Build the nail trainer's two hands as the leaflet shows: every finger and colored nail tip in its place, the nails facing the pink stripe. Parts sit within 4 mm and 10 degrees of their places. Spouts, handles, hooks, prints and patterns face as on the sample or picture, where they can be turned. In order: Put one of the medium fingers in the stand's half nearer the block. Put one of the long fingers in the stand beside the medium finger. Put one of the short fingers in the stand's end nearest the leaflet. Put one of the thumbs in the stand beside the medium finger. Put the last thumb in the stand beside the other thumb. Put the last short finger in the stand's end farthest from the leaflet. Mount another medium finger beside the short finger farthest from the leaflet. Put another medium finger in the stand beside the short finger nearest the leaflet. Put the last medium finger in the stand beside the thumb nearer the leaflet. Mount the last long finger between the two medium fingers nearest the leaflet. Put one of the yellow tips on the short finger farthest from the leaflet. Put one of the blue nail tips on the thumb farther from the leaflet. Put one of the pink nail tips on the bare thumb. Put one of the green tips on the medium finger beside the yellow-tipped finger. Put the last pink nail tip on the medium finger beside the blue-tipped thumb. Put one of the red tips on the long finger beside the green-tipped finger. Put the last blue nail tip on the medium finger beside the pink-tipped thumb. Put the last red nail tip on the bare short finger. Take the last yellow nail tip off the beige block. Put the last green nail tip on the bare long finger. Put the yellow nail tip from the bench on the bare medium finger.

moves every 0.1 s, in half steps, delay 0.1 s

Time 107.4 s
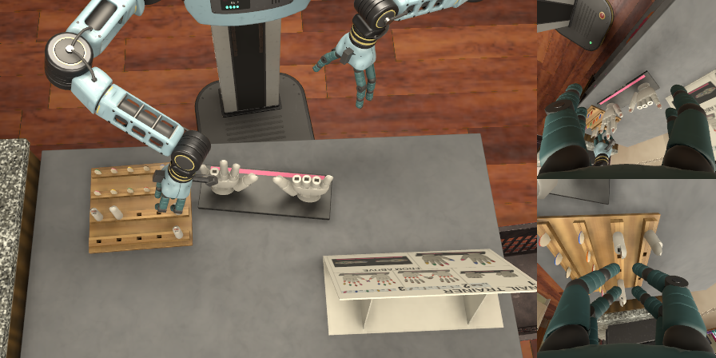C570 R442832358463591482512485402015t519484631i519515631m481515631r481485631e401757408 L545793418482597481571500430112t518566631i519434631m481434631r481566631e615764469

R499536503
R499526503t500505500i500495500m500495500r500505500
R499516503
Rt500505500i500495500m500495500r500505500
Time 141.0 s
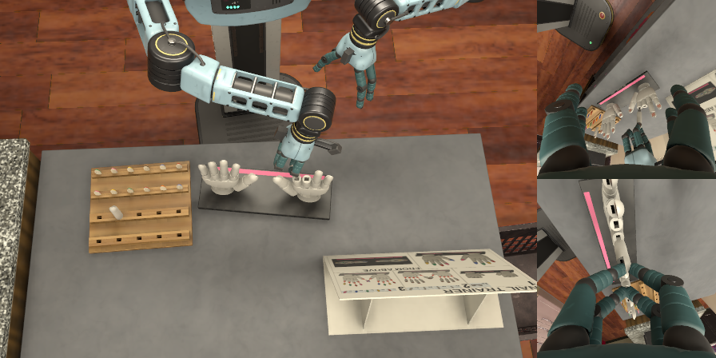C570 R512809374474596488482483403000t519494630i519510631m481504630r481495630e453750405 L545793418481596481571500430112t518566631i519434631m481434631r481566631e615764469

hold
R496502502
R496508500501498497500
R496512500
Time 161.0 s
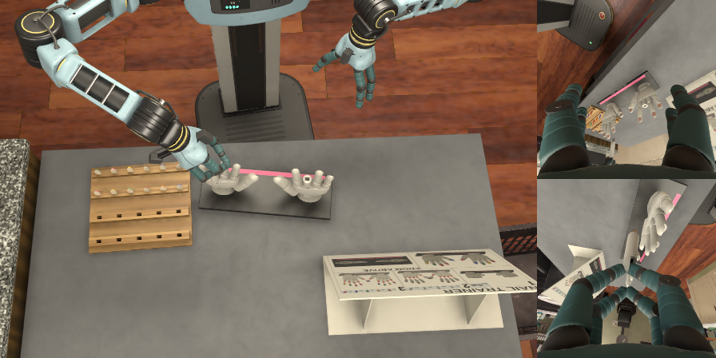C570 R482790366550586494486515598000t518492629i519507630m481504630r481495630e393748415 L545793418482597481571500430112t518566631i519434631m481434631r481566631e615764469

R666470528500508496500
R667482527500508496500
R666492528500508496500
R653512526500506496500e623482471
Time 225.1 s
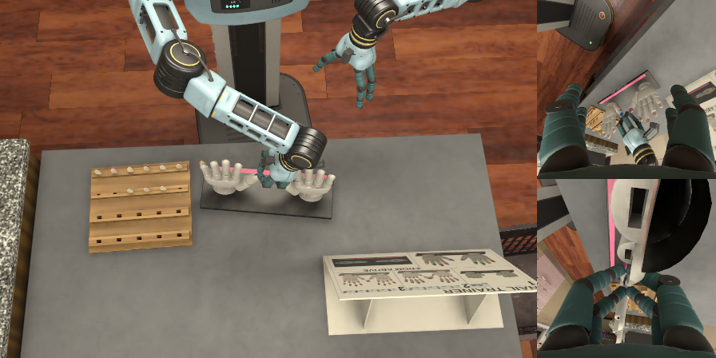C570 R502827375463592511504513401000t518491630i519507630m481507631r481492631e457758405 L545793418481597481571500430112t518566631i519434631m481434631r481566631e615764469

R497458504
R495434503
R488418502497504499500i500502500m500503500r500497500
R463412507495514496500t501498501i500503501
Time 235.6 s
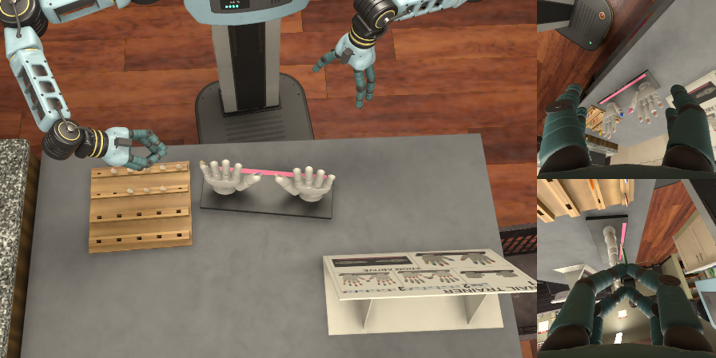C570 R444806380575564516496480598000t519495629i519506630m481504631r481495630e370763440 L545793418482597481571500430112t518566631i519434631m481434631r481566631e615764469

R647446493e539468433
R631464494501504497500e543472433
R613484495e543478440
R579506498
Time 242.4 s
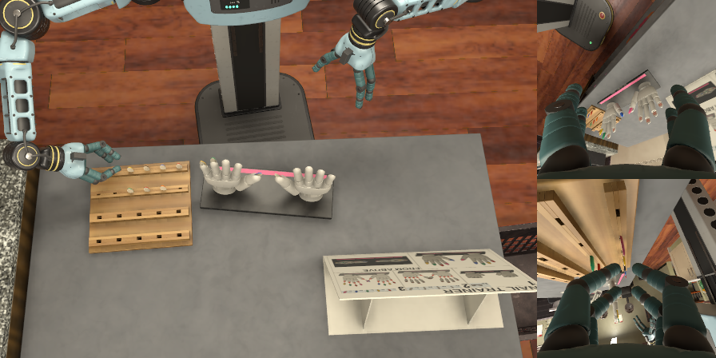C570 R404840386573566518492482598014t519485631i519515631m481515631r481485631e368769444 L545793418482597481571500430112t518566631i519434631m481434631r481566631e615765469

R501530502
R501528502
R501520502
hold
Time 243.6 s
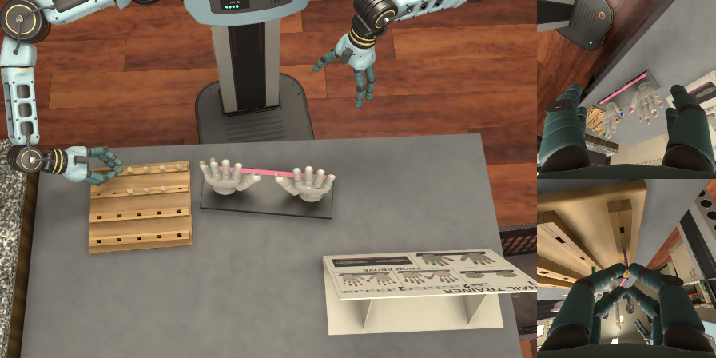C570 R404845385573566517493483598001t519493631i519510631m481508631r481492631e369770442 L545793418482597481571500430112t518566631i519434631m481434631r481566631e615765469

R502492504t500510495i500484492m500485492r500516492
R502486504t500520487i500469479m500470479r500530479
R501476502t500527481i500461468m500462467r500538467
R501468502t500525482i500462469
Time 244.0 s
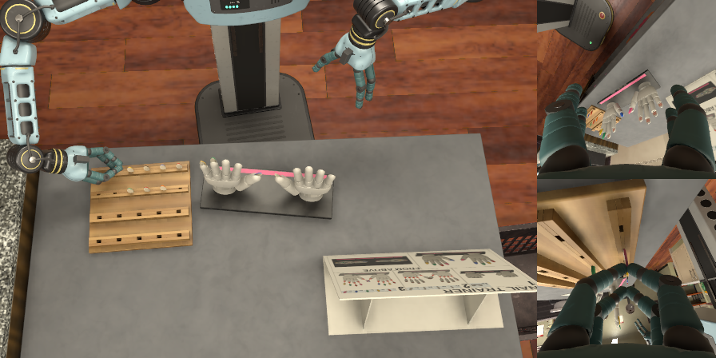C570 R404844386573566517493483598000t519495630i519508630m481505631r481495631e368770443 L545793418482597481571500430112t518566631i519434631m481434631r481566631e615765469

R501466502t500525483i500462469m500463468r500537468
R501468502t500523485i500464473m500465472r500535472
R501476502t500518490i500471481m500472480r500528480
Rt500512494i500478488m500479487r500521487
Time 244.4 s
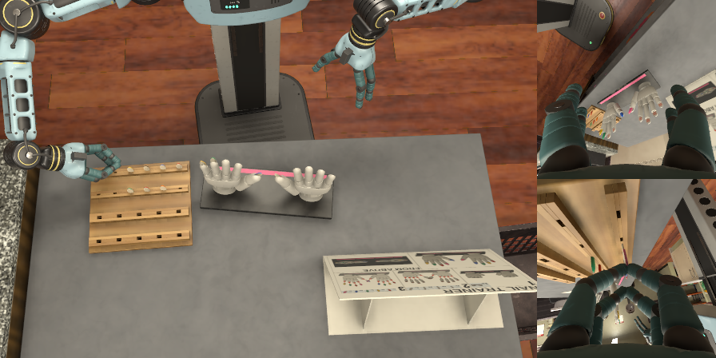C570 R404839385573566517493483598000t519496630i519507630m481505630r481495630e368769445 L545793418482597481571500430112t518566631i519434631m481434631r481566631e615765469

Rt500511495i500480490m500481489r500519489
hold
Ri500480489
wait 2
R505478502
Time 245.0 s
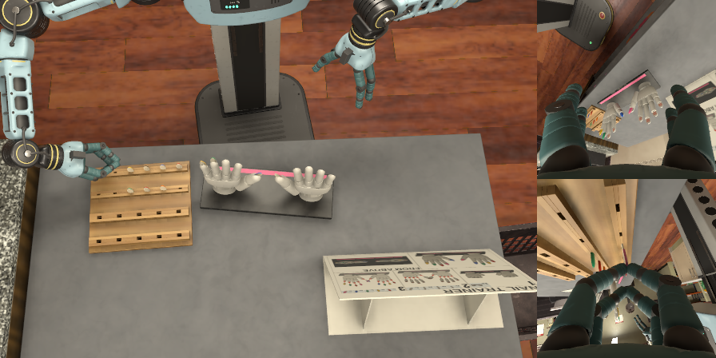C570 R404838385573566517493483598000t519495630i519508631m481505630r481495631e368769445 L545793418482597481571500430112t518566631i519434631m481434631r481566631e615765469

R514456501
R538424499499500503500
R565402498500500504500
R593392495501500506500
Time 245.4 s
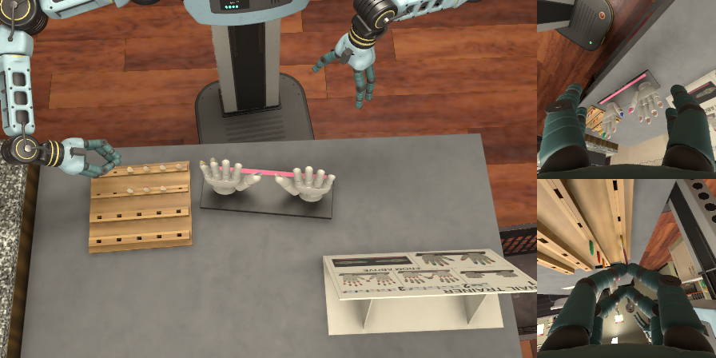C570 R409829385572567517493483598000t519495630i519508631m481505630r481495631e366768449 L544793418482597482571500430112t518566631i519434631m481434631r481566631e615765469

R613392493501500506500t500515492i500476486m500477486r500523486
R628400492501502506500t500517490i500472482m500473482r500527482
R637408491501502506500t500520488i500469478m500470478r500530478
R642416493501502506500t500522486i500466475m500467475r500533475
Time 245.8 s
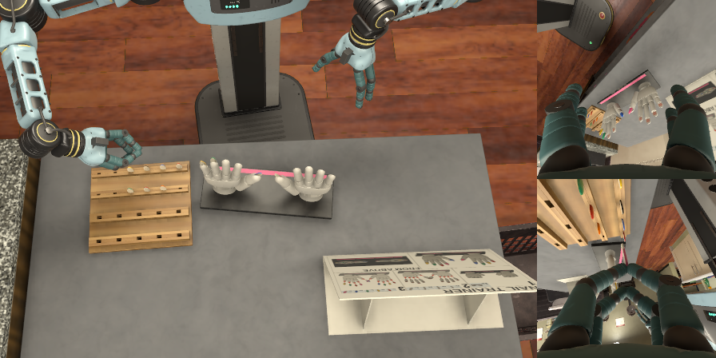C570 R427813383569570517494482598000t519495630i519507630m481505630r481495630e367766447 L545793418482597482571500430112t518566631i519434631m481434631r481566631e615765469

R647424493501502506500t500524484i500463471m500464471r500536471e530478434
R650432491501502506500t500525483i500462469m500463469r500537469e538470424
R654438489502502508500r500537468
R656448490500502509500
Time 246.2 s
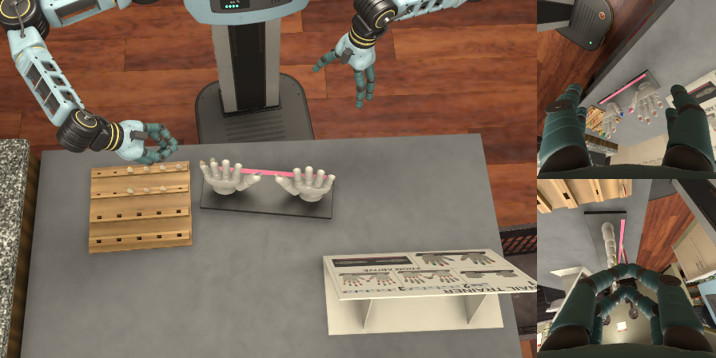C570 R451801381566573517496481598000t519495630i519507630m481505630r481495630e372762435 L545793418482597481571500430112t518566631i519434631m481434631r481566631e615764469

R659456490499502507500
R659472490499502507500
R652488490500502504500
R628512492500502504500
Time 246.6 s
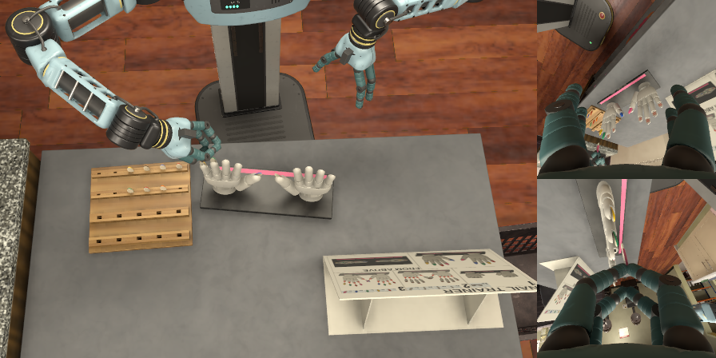C570 R476796378562576517498480598000t519495630i519507630m481505630r481495630e384757420 L545793418482597481571500430112t518566631i519434631m481434631r481566631e615764469

R596532493e563490449
R557546496
R527550499
R507542501
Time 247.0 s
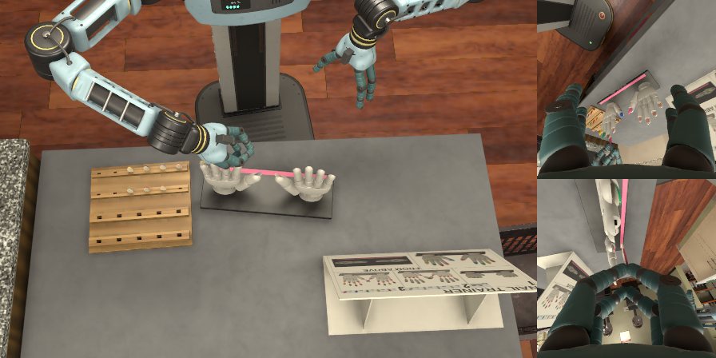C570 R489801377561577517498480598000t519495630i519507630m481505630r481495630e393756413 L545793418482597481571500430112t518566631i519434631m481434631r481566631e615764469

R498530501t500523485i500464472m500465472r500535472
Rt500518490i500470480m500472480r500528480
R498506501t500512494i500478487m500479487r500521487
Rt500511495i500480489m500481489r500519489
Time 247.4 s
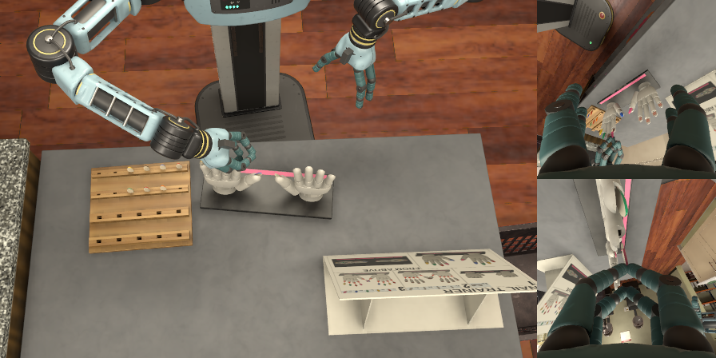C570 R489805377562577516499480598000t519495630i519507630m481505630r481495630e393757413 L545793418482597481571500430112t518566631i519434631m481434631r481566631e615764469

hold
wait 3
R499502498502502499500
R499504494
R499506494
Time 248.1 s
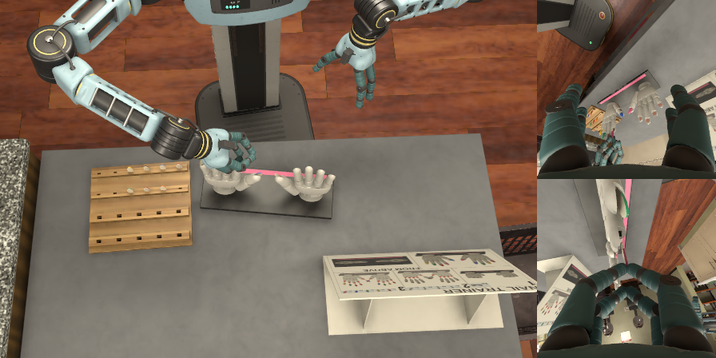C570 R489806377562577517499480598000t519495630i519507630m481505630r481495630e393758413 L545793418482597481571500430112t518566631i519434631m481434631r481566631e615764469

R498506496
R497506499
R498508501
R496508502
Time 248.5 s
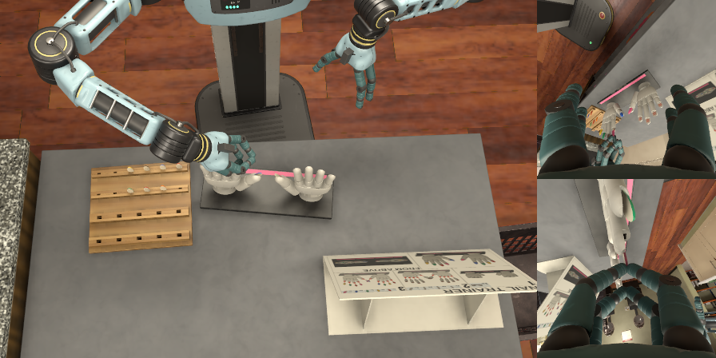C570 R489807376562577517499479598000t519495630i519507630m481505630r481495630e393758412 L545793418482597481571500430112t518566631i519434631m481434631r481566631e615764469

R497510504
R496512502
R496514502500502500500
R498518501t500514493i501476486m500477486r500523486
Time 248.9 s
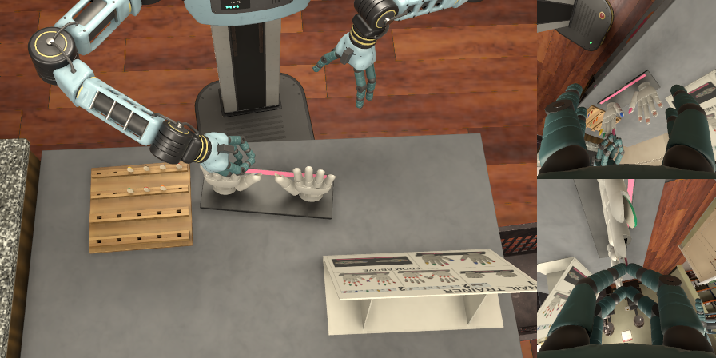C570 R488808376562577516499480598000t519495630i519508630m481505630r481495630e393759412 L545793418481596481571500430112t518566631i519434631m481434631r481566631e615764469

R498518501t500517490i501472482m500473482r500527482
R498516501t500520488i501469478m500470478r500530478
Rt500522486i501465474m500467474r500533474
Rt500524485i501462470m500464471r500536471
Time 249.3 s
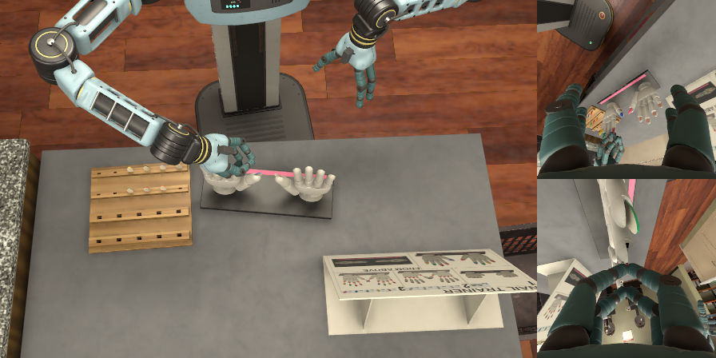C570 R488810376562577516500480598000t518495630i519508630m481505630r481495630e393759412 L545793418481596481571500430112t518566631i519434631m481434631r481566631e615765469

Rt500524484i501461468m500463469r500537469
R499508503
hold
hold
R499504503t500513493i500478487m500479487r500521487
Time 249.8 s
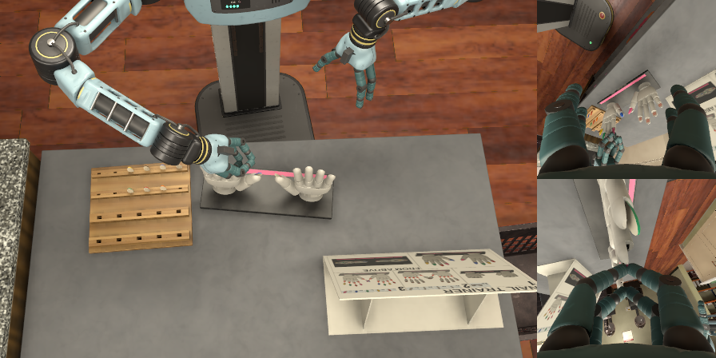C570 R488810376562577516500479598000t518496630i519507630m481504630r481495630e393759412 L545793418481596481571500430112t518566631i519434631m481434631r481566631e615765469

R498502501t501500500i500499500m500501500r500499500
Rt500498500i500502500m500502500r500498500
R499496503t500496500i500504500m500504500r500496500
R501478502
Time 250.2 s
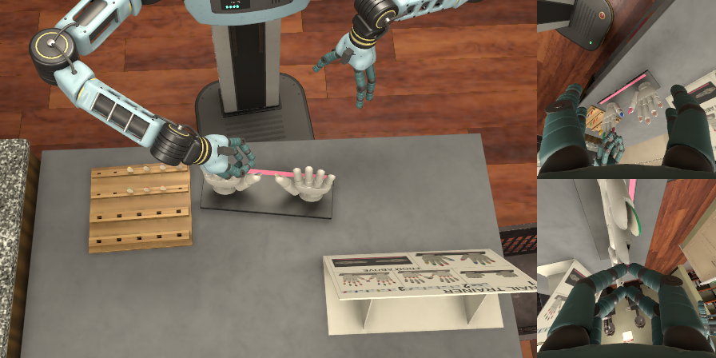C570 R488810376562577516500479598002t518493630i519511631m481507631r481492631e393759412 L545793418481597481571500430112t518566631i519434631m481434631r481566631e615765469

R499456503
R482442501499500498500t500498500i500500499m500503500r500498500
R459444500t500498501i500500501r500497500
R418470497499498494500t500497501m500503500
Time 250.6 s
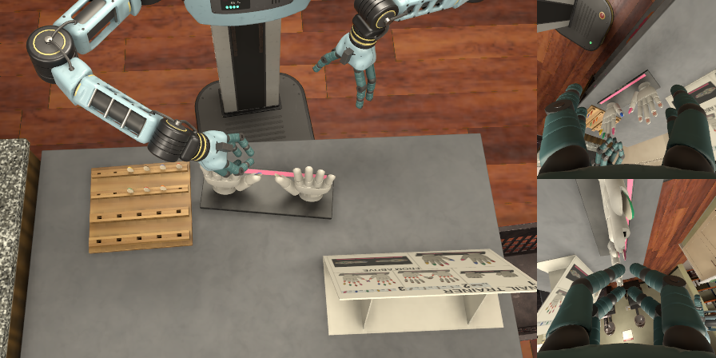C570 R486803375563576516500480598005t518490630i519512630m481510630r481490630e391757414 L545793418481596481571500430112t518566631i519434631m481434631r481566631e615764469

R381502495500496491500t501495501i500503501m500505501r500495501
R355536493499496489500i500503500
R346560493499496489500
R346578493499496489500
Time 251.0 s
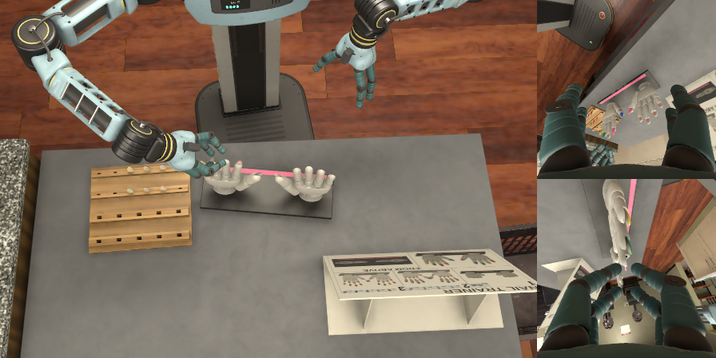C570 R466805374566573516498481598013t519486631i519514631m481514631r481486631e380762424 L545793418481596481571500430112t518566631i519434631m481434631r481566631e615764469

R349590494499496489500
R354600496499496489500
R361606496499496489500
R375606497500496491500e489518517
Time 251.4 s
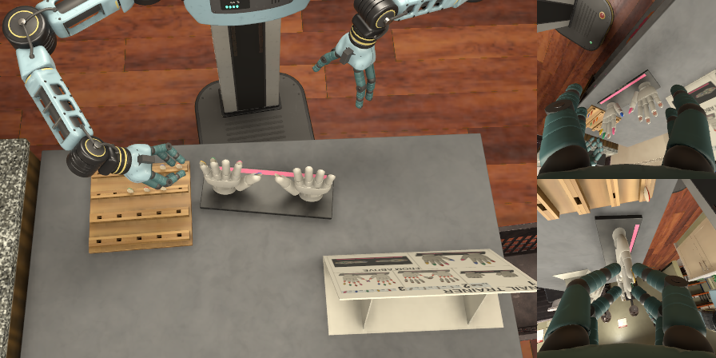C570 R442820373571568517494481598013t519485631i519515631m481515631r481485631e373767433 L545793418481596481571500430112t518566631i519434631m481434631r481566631e615765469

R394604499498496492500
R422588499
R450572500
R473548501
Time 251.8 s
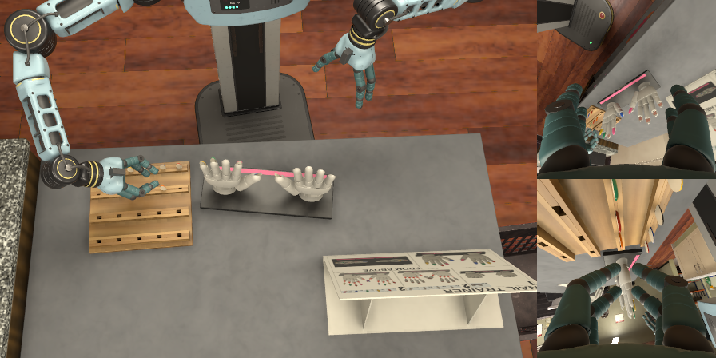C570 R428836373573565518491482598013t519485631i519515631m481515631r481485631e373770433 L545793418482597481571500430112t518566631i519434631m481434631r481566631e615765469

R488532502
R496516502
hold
hold
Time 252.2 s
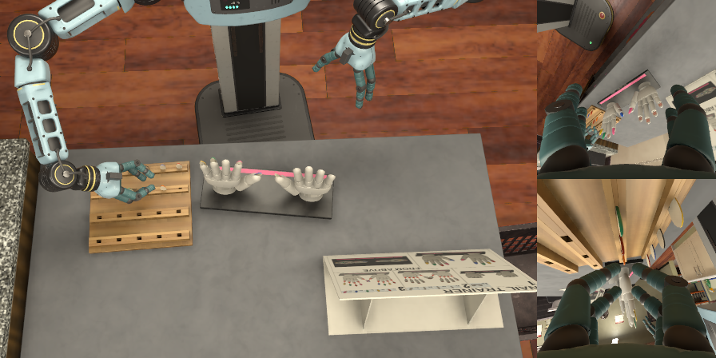C570 R426840373573566518491482598013t519485631i519515631m481515631r481485631e374772432 L545793418482597481571500430112t518566631i519434631m481434631r481566631e615765469

hold
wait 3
R501510502
R501522502500502500500
R501530502
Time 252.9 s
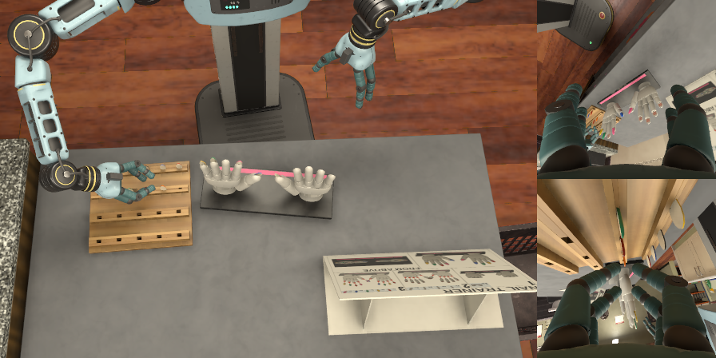C570 R426841373573566518492483598013t519485631i519515631m481515631r481485631e374772432 L545793418482597481571500430112t518566631i519434631m481434631r481566631e615765469

R499528503
R499518503
hold
R501502502
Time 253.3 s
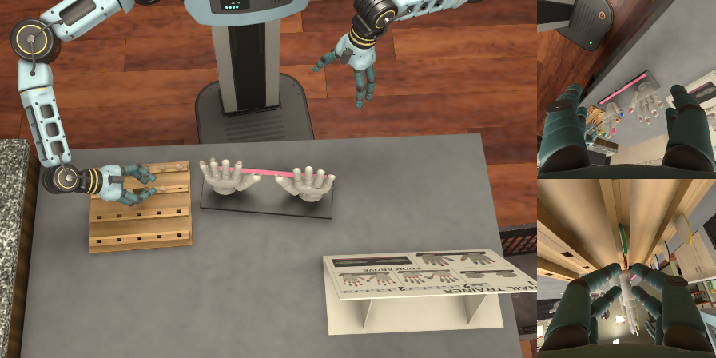C570 R426845373573566518492482598013t519485631i519515631m481515631r481485631e375773431 L545793418482597481571500430112t518566631i519434631m481434631r481566631e615765469

Rt500505500i500495500m500494500r500506500
hold
Rt500505500i500495500r500506500
Rt500505500i500495500m500494500r500506500
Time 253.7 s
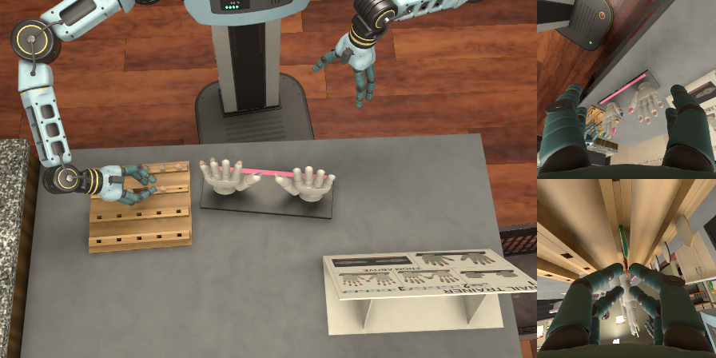C570 R426845373573566517492482598005t519490631i519511631m481510631r481490631e375773431 L545793418482597481571500430112t518566631i519434631m481434631r481566631e615765469

Rt500505500i500495500m500494500r500506500
Rt500505500i500495500
Rt500505498i500491496m500492496r500508496
Rt500515491i500475485m500476485r500524485
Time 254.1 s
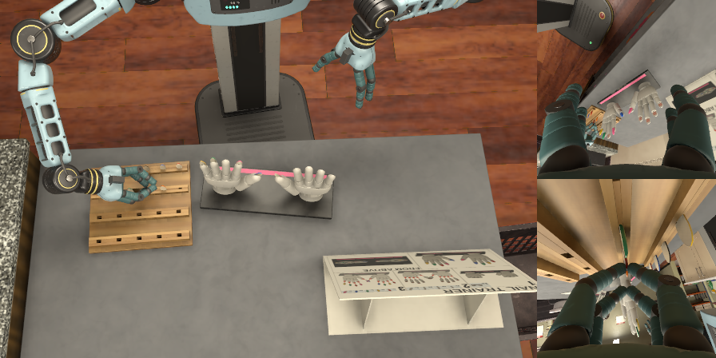C570 R426845373573566517492482598000t519493632i519509632m481507632r481494632e375773431 L545793418482597481571500430112t518566631i519434631m481434631r481566631e615765469

Rt500524483i500463471m500464471r500536471
Rt500526481i500461467m500462467r500538467
Ri500461468r500538467
R501494502t499525483
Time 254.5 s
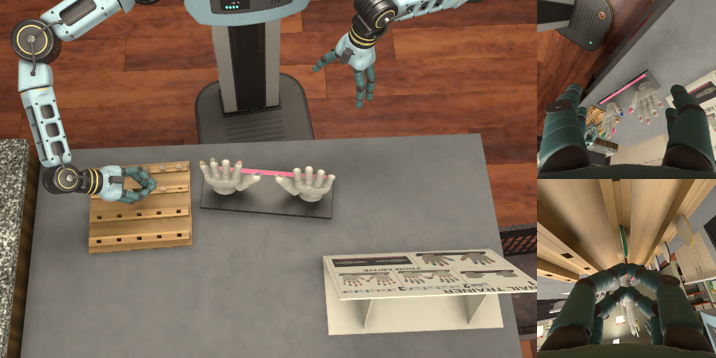C570 R426845373573566517492482598000t519495629i519507630m481505630r481495631e375773431 L545793418482597481571500430112t518566631i519434631m481434631r481566631e615765469

R501486502
R501476502
R501468502
R501466502
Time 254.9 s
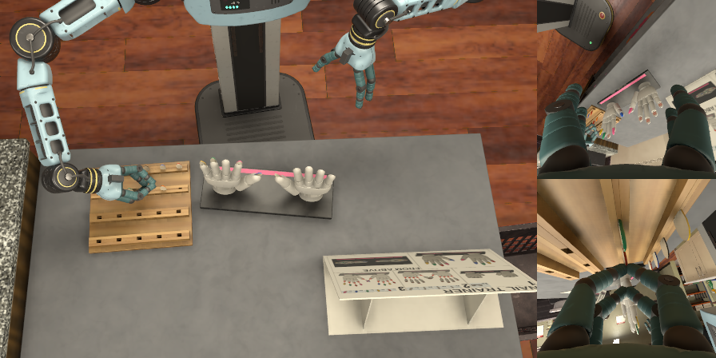C570 R426842373573566517493482598000t519495629i519506631m481505630r481495631e374772432 L545793418482597481571500430112t518566631i519434631m481434631r481566631e615765469

R499468503
R499476503
hold
R501494502
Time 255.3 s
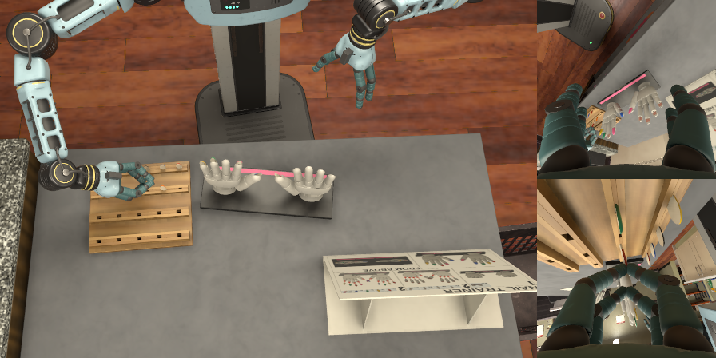C570 R426838373573566517493482598000t518495629i519507631m481505630r481495631e374771433 L545793418482597481571500430112t518566631i519434631m481434631r481566631e615765469

hold
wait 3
R504480503
R508456502
R525422504
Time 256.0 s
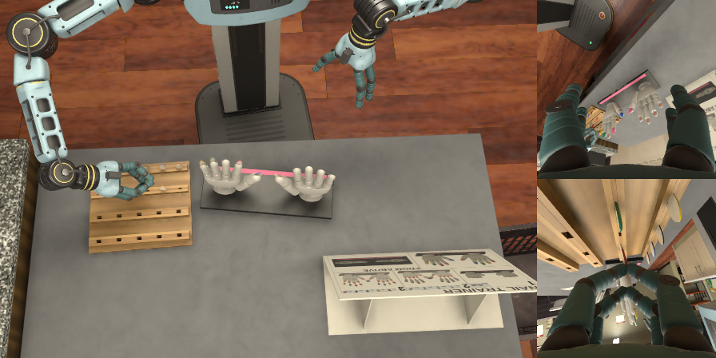C570 R426837373573566517492482598000t518495629i519507631m481505630r481495631e373771433 L545793418482597481571500430112t518566631i519434631m481434631r481566631e615765469

R545396507503500501500
R571382509504502503500
R590380510505502504500
R607386512505502504500
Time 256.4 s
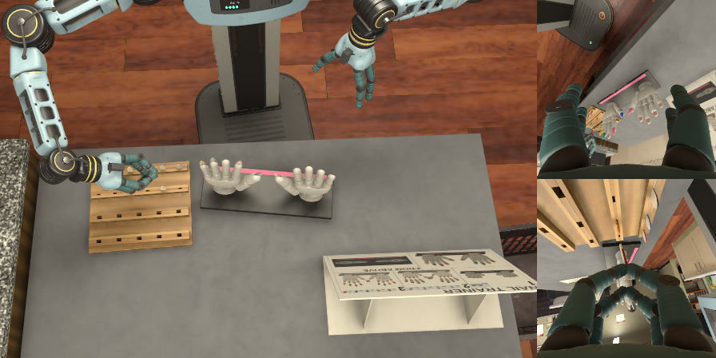C570 R434821373573567517493481598000t518495629i519507631m481505630r481495631e372767435 L545793418482597481571500430112t518566631i519434631m481434631r481566631e615765469

R617394514506502503500e519474472
R627402515505502502500e526470461
R632412517505502502500
R637426516505502502500
